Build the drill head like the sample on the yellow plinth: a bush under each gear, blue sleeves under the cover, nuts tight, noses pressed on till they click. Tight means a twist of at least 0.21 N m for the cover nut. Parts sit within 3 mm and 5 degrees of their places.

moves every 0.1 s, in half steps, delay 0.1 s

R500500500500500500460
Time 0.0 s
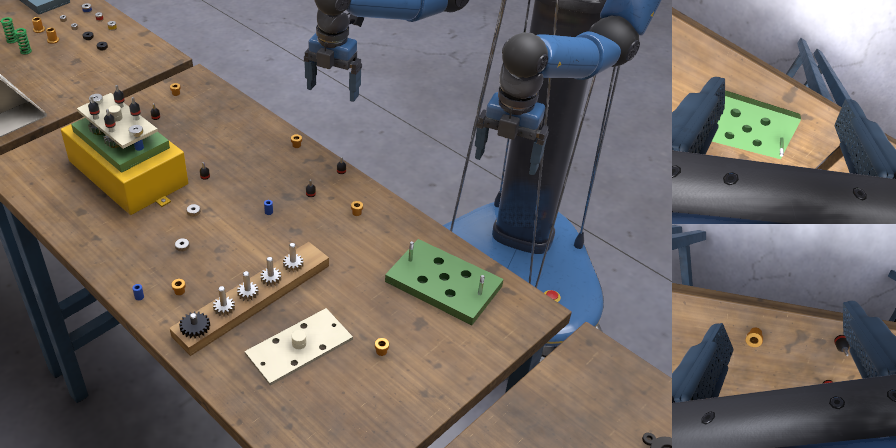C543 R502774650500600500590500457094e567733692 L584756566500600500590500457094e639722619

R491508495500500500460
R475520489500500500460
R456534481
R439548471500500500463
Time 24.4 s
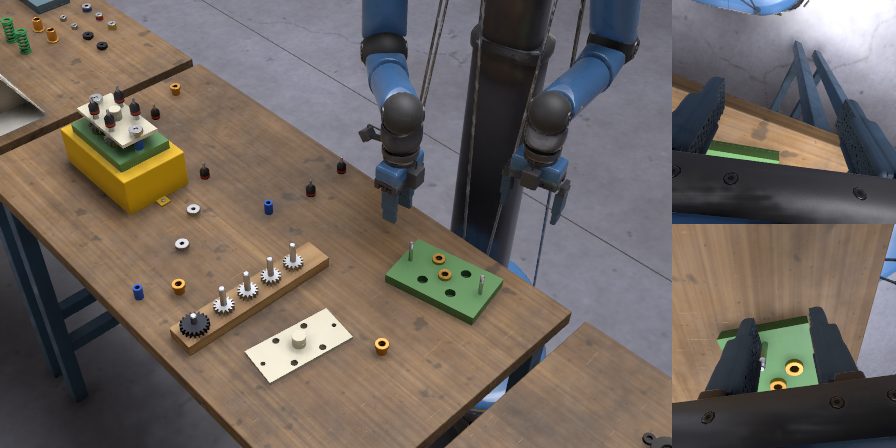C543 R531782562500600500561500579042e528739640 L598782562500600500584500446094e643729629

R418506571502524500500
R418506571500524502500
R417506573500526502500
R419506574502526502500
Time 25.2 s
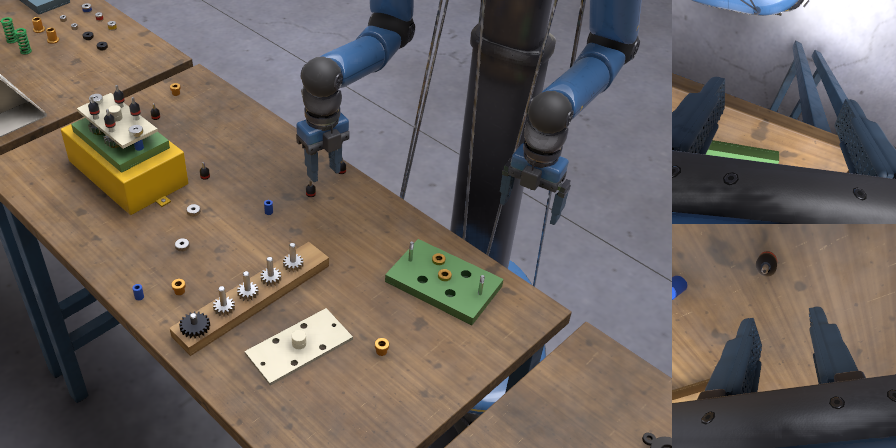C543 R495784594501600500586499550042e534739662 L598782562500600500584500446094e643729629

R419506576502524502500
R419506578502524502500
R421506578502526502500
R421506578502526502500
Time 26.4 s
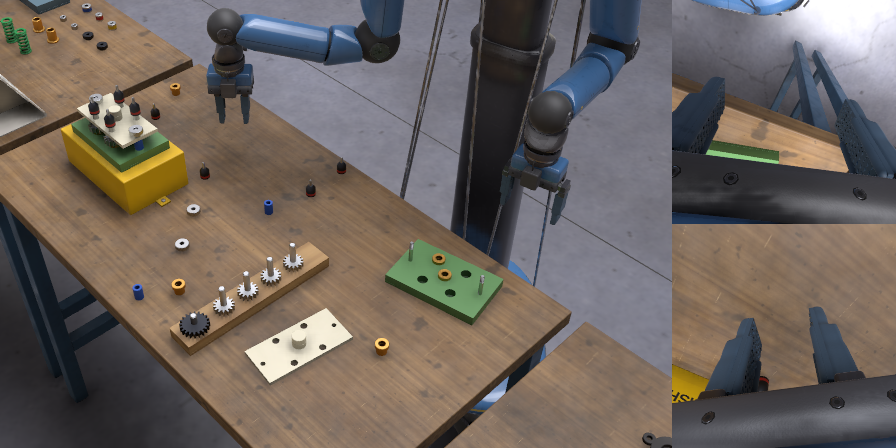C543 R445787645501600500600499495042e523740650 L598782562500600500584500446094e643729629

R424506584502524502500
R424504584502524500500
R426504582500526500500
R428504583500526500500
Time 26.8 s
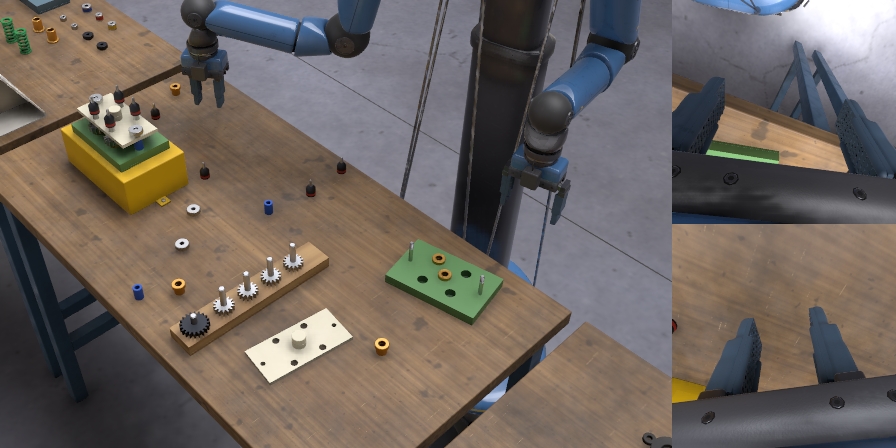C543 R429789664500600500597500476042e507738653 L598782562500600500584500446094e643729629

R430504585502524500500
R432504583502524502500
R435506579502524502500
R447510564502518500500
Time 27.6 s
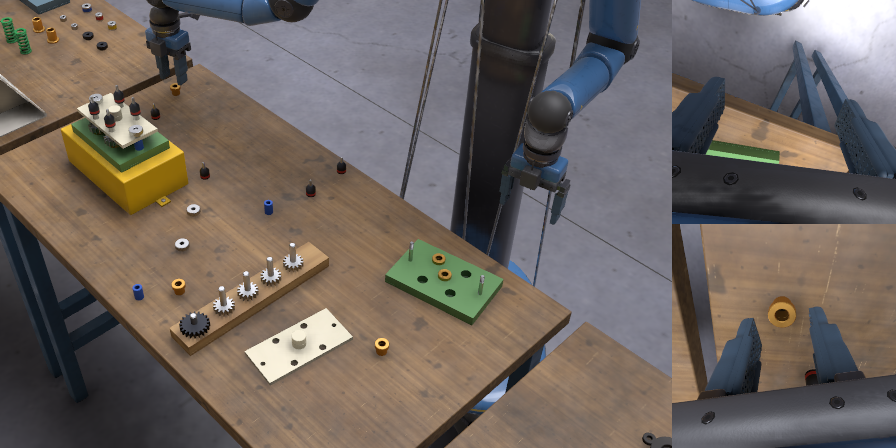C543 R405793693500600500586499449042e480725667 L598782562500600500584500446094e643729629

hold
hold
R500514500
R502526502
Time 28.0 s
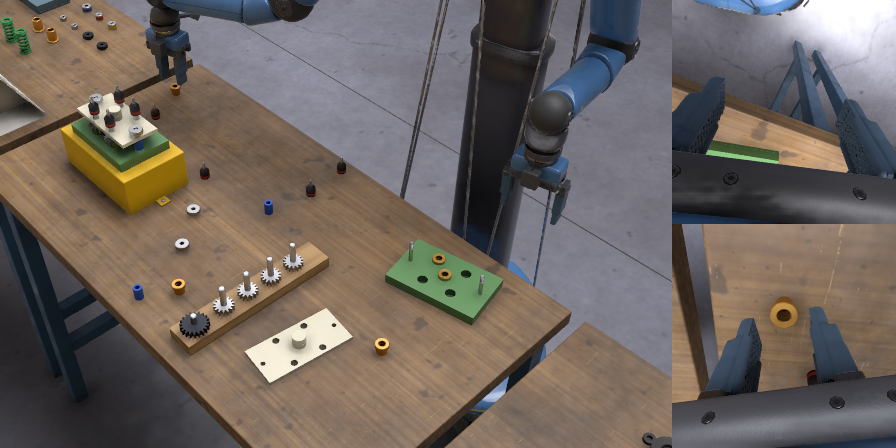C543 R405793692500600500586500449042e480725667 L598782562500600500584500446094e643729629

R502526502
R500522500
R500514498
hold
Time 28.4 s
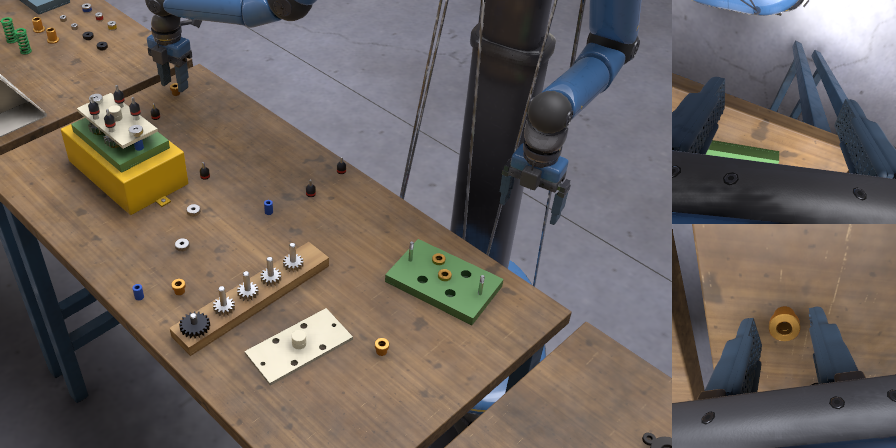C543 R405799693500600500586500449042e479724667 L598782562500600500584500446094e643729629

hold
R500498500500502500460
R500500500500502500460
R500500502500500500460
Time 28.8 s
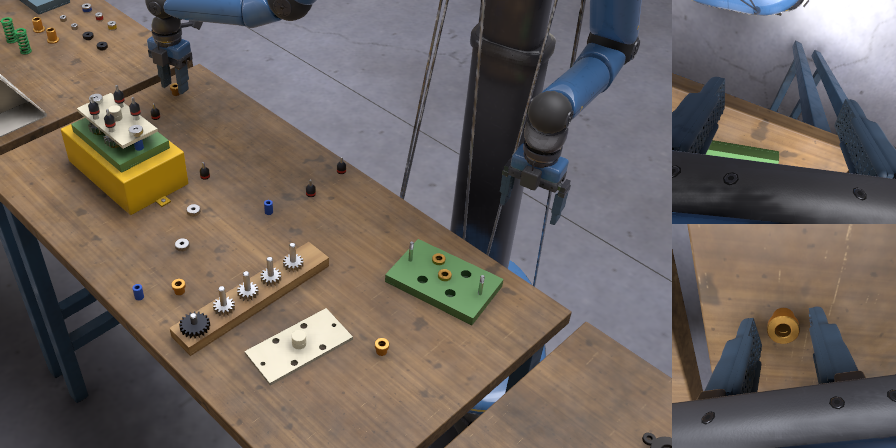C543 R405799692500600500586500449042e479724667 L598782562500600500584500446094e643729629

hold
R500498500500500500470
hold
hold
hold
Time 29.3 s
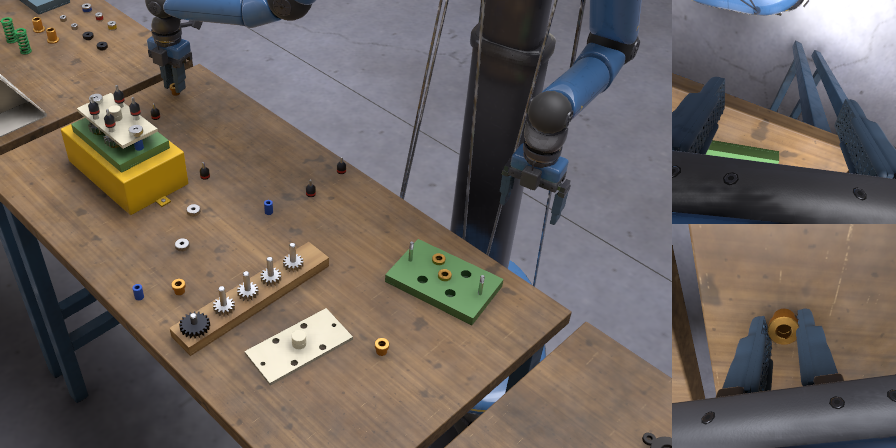C543 R405799693500600500586500449024e479724667 L598782562500600500584500446094e643729629

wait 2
R505480494
R509462487
R526462467500502500500
R542472446500504500500
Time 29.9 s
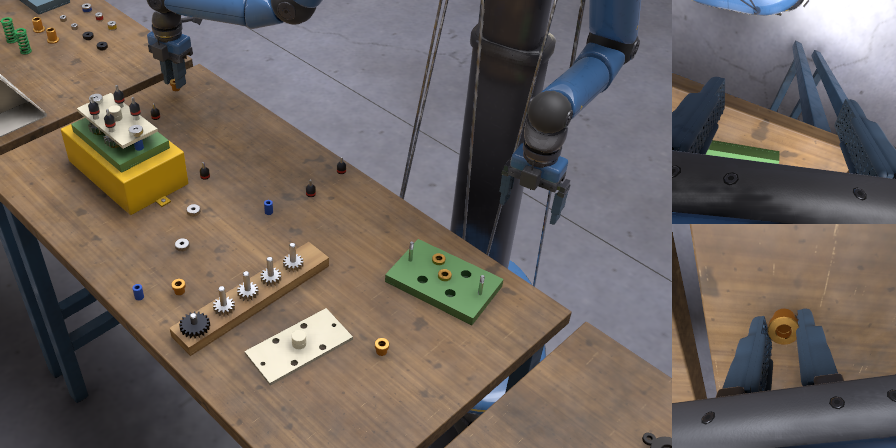C543 R407794690500600500586500448024e481726666 L598782562500600500584500446094e643729629

R556484428500506498500
R564492417500508498500
R566496413500508500500
R566496413498508500500
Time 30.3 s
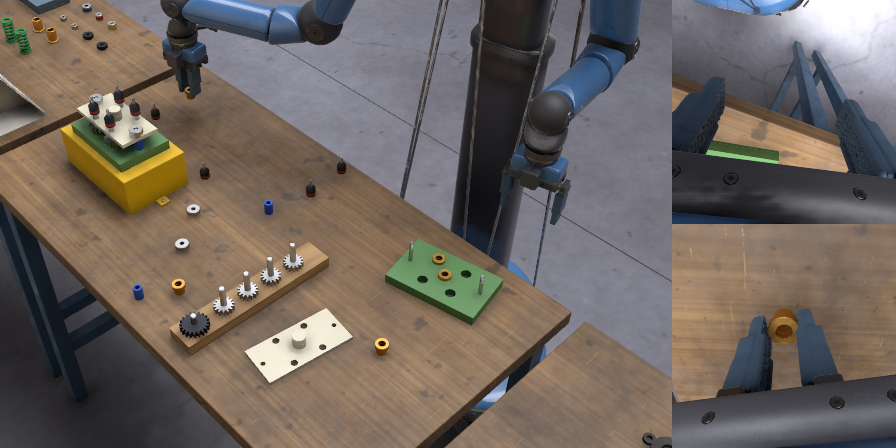C543 R419791674500600501583501444024e495734658 L598782562500600500584500446094e643729629

R568494413498508498500
R568494413498508498500
R566496413500508500500
R566496411500508500500
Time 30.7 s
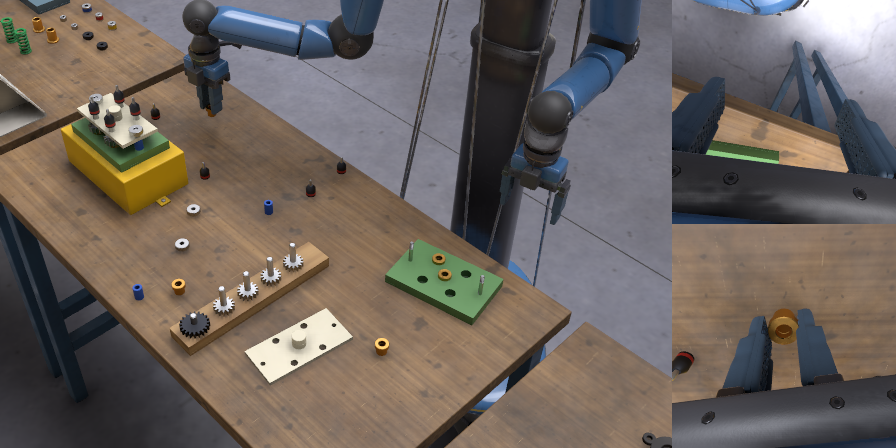C543 R434790655500600501579500439024e511739652 L598782562500600500584500446094e643729629

R568496413498508500500
R568496413498508500500
R568496413498506498500
R568496413498506498500
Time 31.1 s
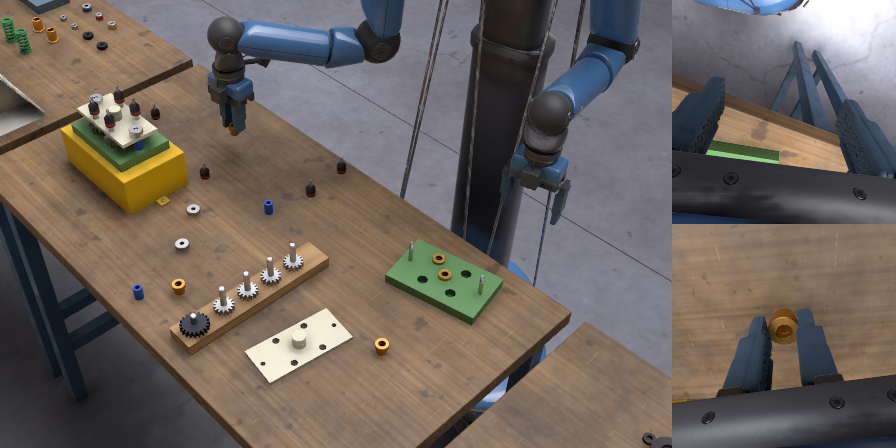C543 R449789636500600501576501435024e525740650 L598782562500600500584500446094e643729629

R568496415498508500500
R568496413498508500500
R568494413498508498500
R568494413498508498500
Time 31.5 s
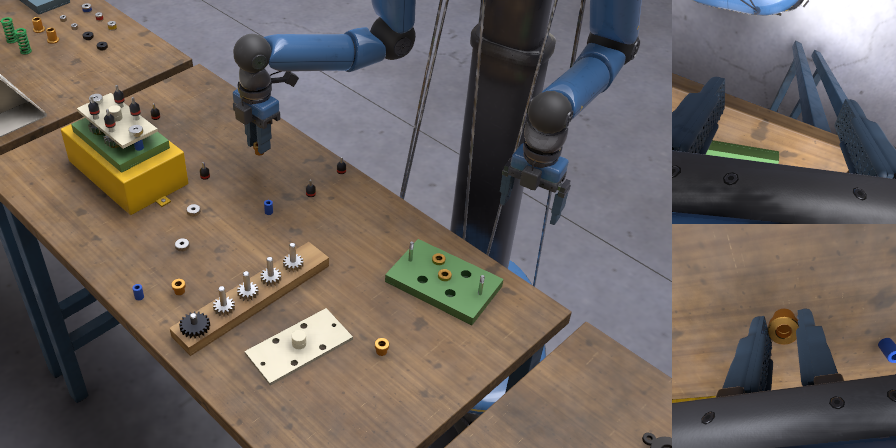C543 R464787617500600501572501430024e533740653 L598782562500600500584500446094e643729629

R568496413498508500500
R570496413498508500500
R570496413500508498500
R570496413500508498500
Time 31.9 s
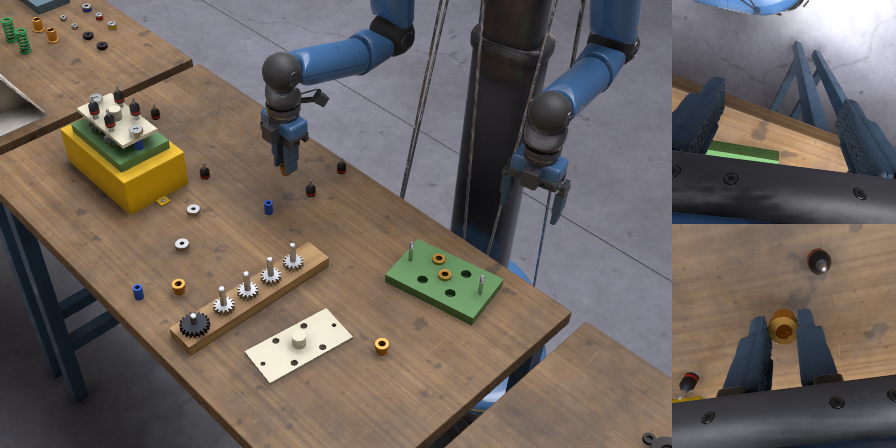C543 R479786598499600500567501426024e533740656 L598782562500600500584500446094e643729629

R570496413498508498500
R570494413498508498500
R572494415498506498500
R572494415498506500500
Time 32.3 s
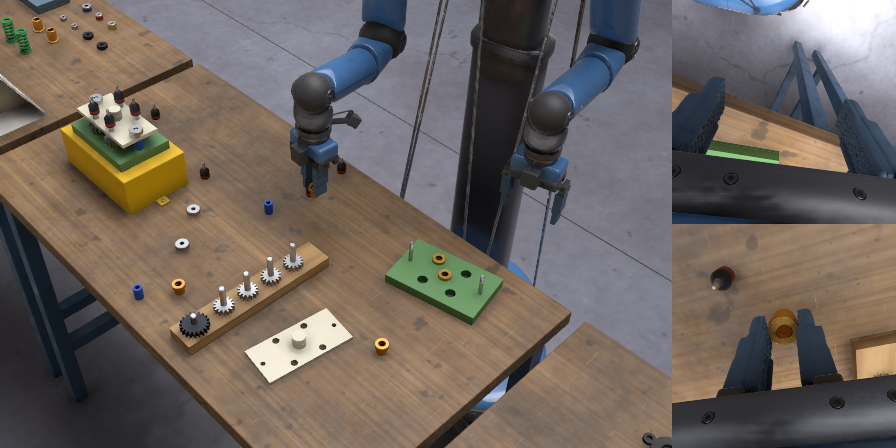C543 R495785580500600501563501422024e528740652 L598782562500600500584500446094e643729629

R574494414498508500500
R574494414500508498500
R574496416500508498500
R576494418498508498500
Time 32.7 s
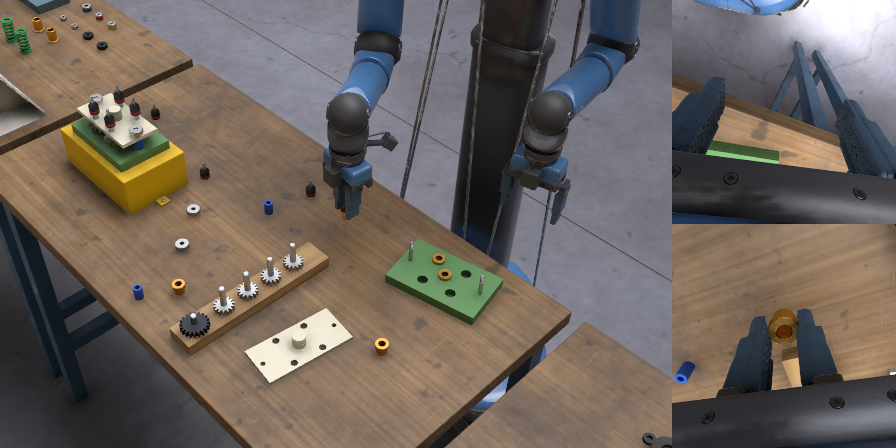C543 R511784561500600501558501419024e525740640 L598782562500600500584500446094e643729629

R578494418498508500500
R579494420500508500500
R581494422500508498500
R581498426498508498500
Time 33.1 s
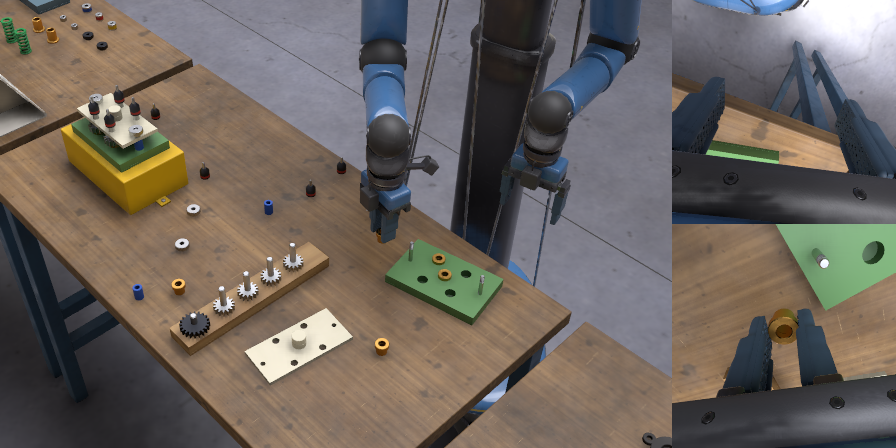C543 R528783544500600501553501415024e527736625 L598782562500600500584500446094e643729629

R573512440498506500500
R559528454498504500500
R540534470
R522532486500502498500
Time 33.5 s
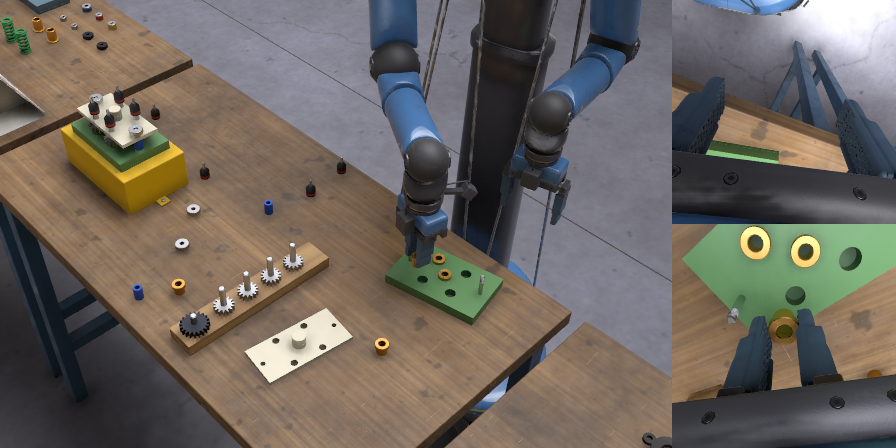C543 R543787532500600500550500413024e532732612 L598782562500600500584500446094e643729629

R508520497
R502506498
hold
hold
R500510500
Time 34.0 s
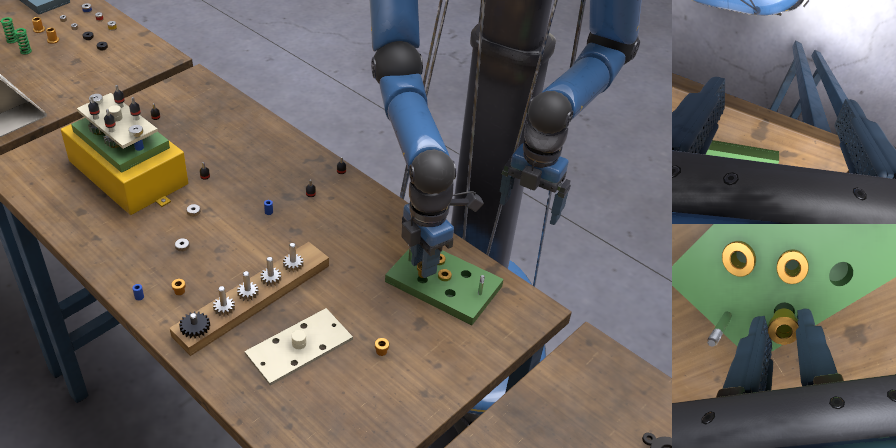C543 R545791531500600500549500413024e533730610 L598782562500600500584500446094e643729629

R498520500
R498518500
R500514500
R500508500
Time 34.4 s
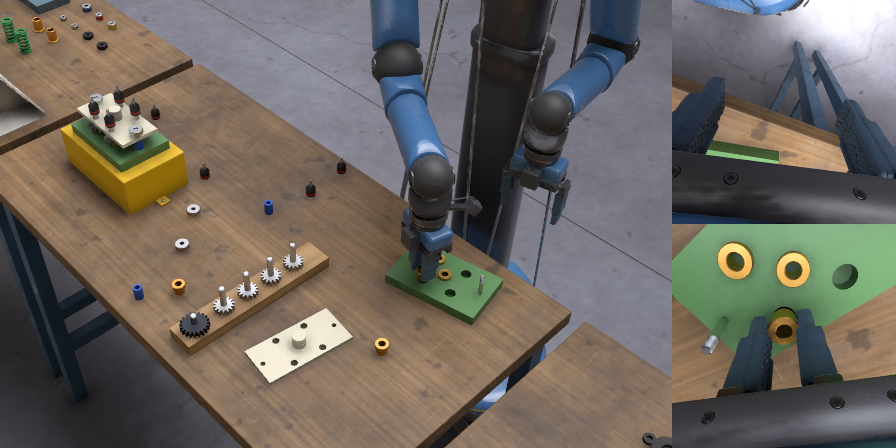C543 R544794531500600501549500413024e533730610 L598782562500600500584500446094e643729629

hold
hold
hold
hold
R500506500
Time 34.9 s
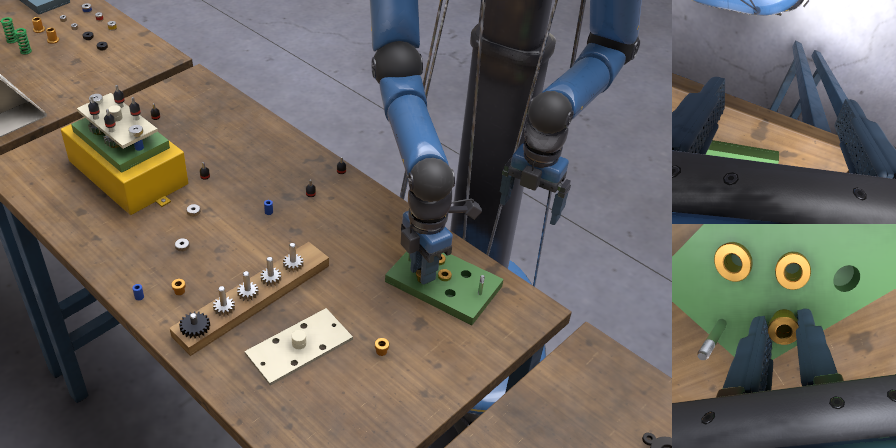C543 R544795531500600500549500413024e533730610 L598782562500600500584500446094e643729629

R500512500
R500514500
R500512500498506500500
R500508500498538500500
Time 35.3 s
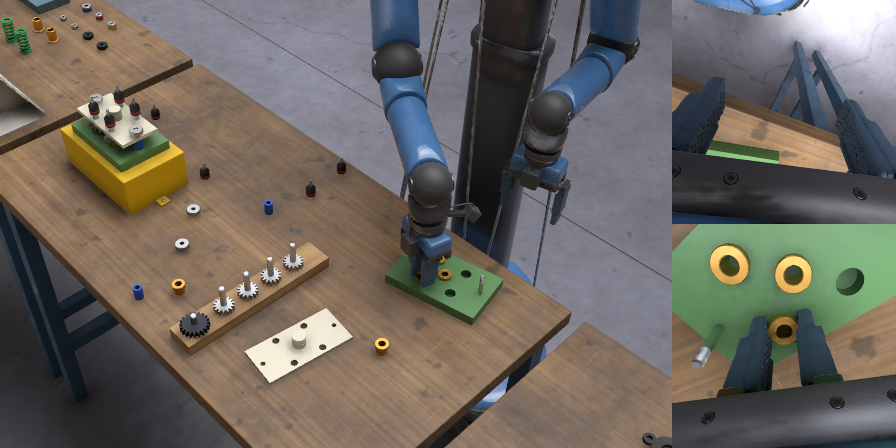C543 R544798531500600500548500412024e533730609 L598782562500600500584500446094e643729629

R500502500500574500500
R500502500500590500500
R500502500500586500500
R500498500500552500500
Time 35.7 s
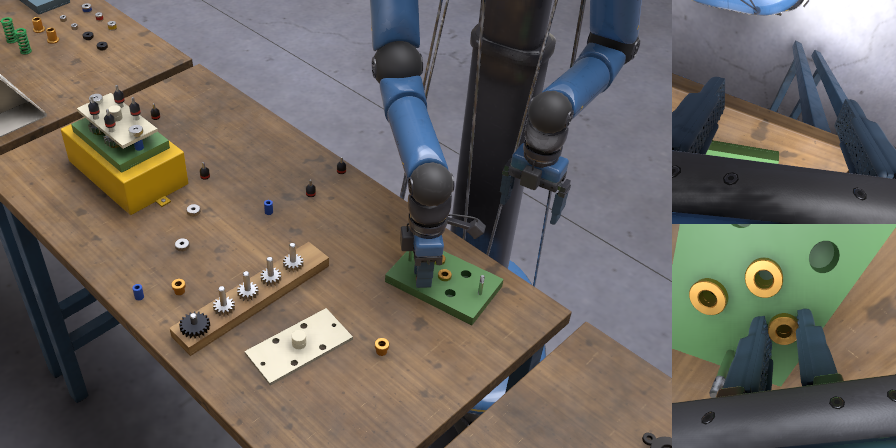C543 R545798531500600500497500400024e533730610 L598782562500600500584500446094e643729629

R500496502500518500500
hold
hold
R500496500502500500510
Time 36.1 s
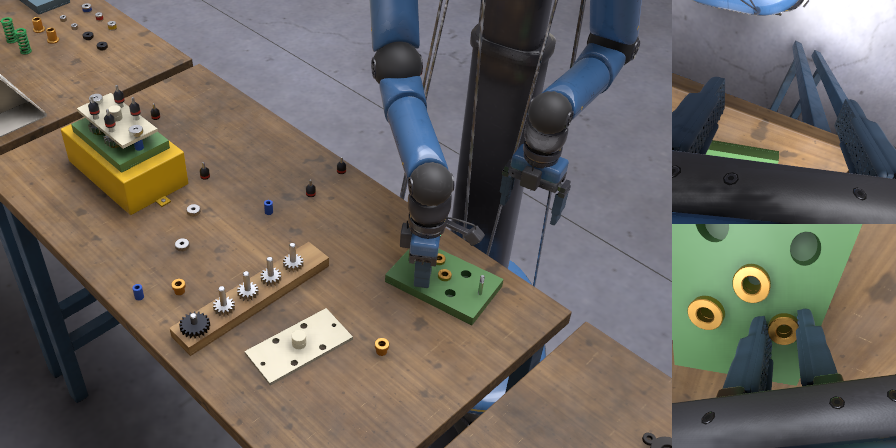C543 R545798531500600499482500402024e533731610 L598782562500600500584500446094e643729629

R500496500502500500509
hold
hold
hold
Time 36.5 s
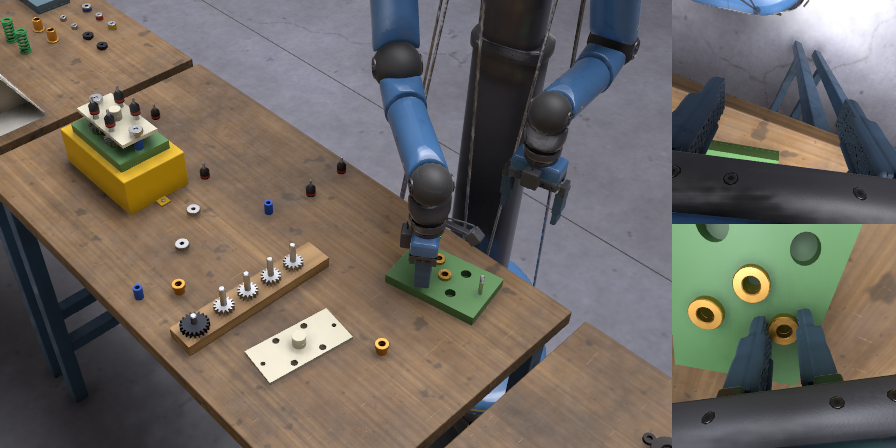C543 R545798531500600500482500402033e533730610 L598782562500600500584500446094e643729629

hold
R500496502500500500497
R494478501
R486460502500496500500
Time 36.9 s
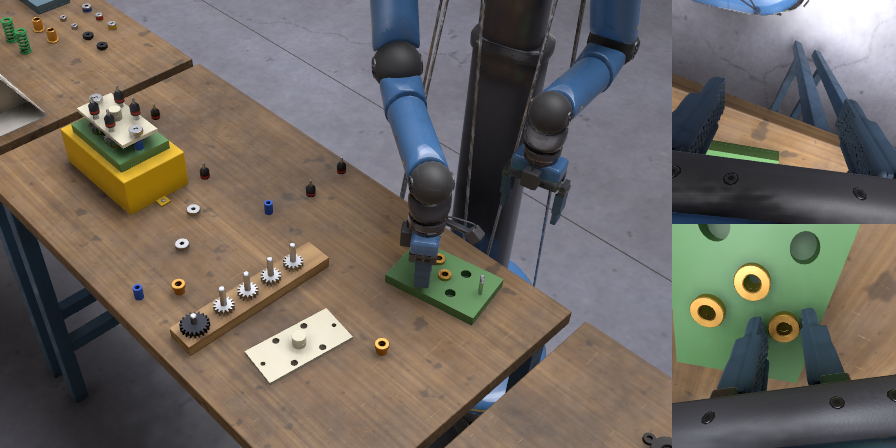C543 R544796531500600500482500402030e533730610 L598782562500600500584500446094e643729629

R463454506500490500500
R440460511500484500500
R417470519500478500500
R403480525500474500500
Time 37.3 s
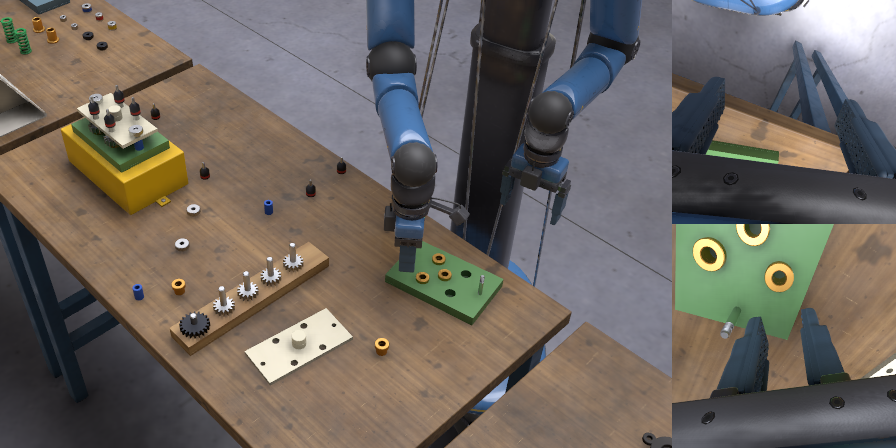C543 R535787533500600500491500400030e531732612 L598782562500600500584500446094e643729629

R398484529500472500500
R400484533500472502500
R403484540500472502500
R405484544502472502500
